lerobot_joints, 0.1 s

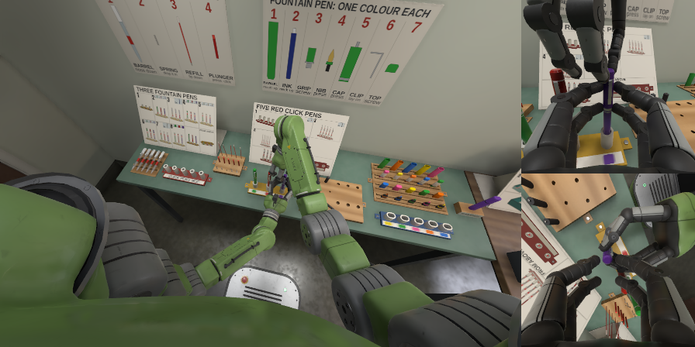R joints -26 18 29 60 129 136 2, 532 22 148, 0 0 -100, -89 46 0, 21, tips 18 -19 147, 18 19 146, -18 18 147, -18 -19 146. L joints -39 -9 -3 80 47 42 27, 519 6 102, 99 -15 -2, -15 -99 0, 11, tips 19 14 146, 18 -13 146, -18 -14 146, -18 13 145. Torso joints 806. Base. Camera 100 15 839, 51 11 -86, 22 -98 0
{"right_j1.pos": -26.0, "right_j2.pos": 17.7, "right_j3.pos": 29.3, "right_j4.pos": 60.0, "right_j5.pos": 128.7, "right_j6.pos": 136.4, "right_j7.pos": 2.1, "right_grip.pos": 17, "right_thumb_x.pos": 18.1, "right_thumb_y.pos": -18.5, "right_thumb_z.pos": 146.7, "right_index_x.pos": 18.4, "right_index_y.pos": 18.7, "right_index_z.pos": 146.4, "right_middle_x.pos": -18.4, "right_middle_y.pos": 18.3, "right_middle_z.pos": 146.5, "right_ring_x.pos": -18.4, "right_ring_y.pos": -18.7, "right_ring_z.pos": 146.4, "left_j1.pos": -39.1, "left_j2.pos": -8.9, "left_j3.pos": -2.9, "left_j4.pos": 79.5, "left_j5.pos": 47.2, "left_j6.pos": 42.4, "left_j7.pos": 27.2, "left_grip.pos": 9, "left_thumb_x.pos": 18.8, "left_thumb_y.pos": 13.5, "left_thumb_z.pos": 146.2, "left_index_x.pos": 18.4, "left_index_y.pos": -13.4, "left_index_z.pos": 146.0, "left_middle_x.pos": -18.4, "left_middle_y.pos": -13.6, "left_middle_z.pos": 145.6, "left_ring_x.pos": -18.4, "left_ring_y.pos": 12.8, "left_ring_z.pos": 145.4, "t1.pos": 806.0, "forward.pos": 0.0, "left.pos": 0.0, "turn_left.pos": 0.0}

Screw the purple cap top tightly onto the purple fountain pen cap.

{"right_j1.pos": -26.5, "right_j2.pos": 14.5, "right_j3.pos": 34.1, "right_j4.pos": 58.2, "right_j5.pos": 128.9, "right_j6.pos": 136.1, "right_j7.pos": -23.6, "right_grip.pos": 17, "right_thumb_x.pos": 18.1, "right_thumb_y.pos": -18.6, "right_thumb_z.pos": 146.7, "right_index_x.pos": 18.4, "right_index_y.pos": 18.5, "right_index_z.pos": 146.4, "right_middle_x.pos": -18.4, "right_middle_y.pos": 18.6, "right_middle_z.pos": 146.7, "right_ring_x.pos": -18.4, "right_ring_y.pos": -18.2, "right_ring_z.pos": 145.8, "left_j1.pos": -39.1, "left_j2.pos": -8.9, "left_j3.pos": -2.9, "left_j4.pos": 79.5, "left_j5.pos": 47.3, "left_j6.pos": 42.4, "left_j7.pos": 27.1, "left_grip.pos": 0, "left_thumb_x.pos": 18.8, "left_thumb_y.pos": 8.7, "left_thumb_z.pos": 144.5, "left_index_x.pos": 18.4, "left_index_y.pos": -5.7, "left_index_z.pos": 143.1, "left_middle_x.pos": -18.4, "left_middle_y.pos": -4.0, "left_middle_z.pos": 142.0, "left_ring_x.pos": -18.4, "left_ring_y.pos": 4.4, "left_ring_z.pos": 142.3, "t1.pos": 806.0, "forward.pos": 0.0, "left.pos": 0.1, "turn_left.pos": 0.0}
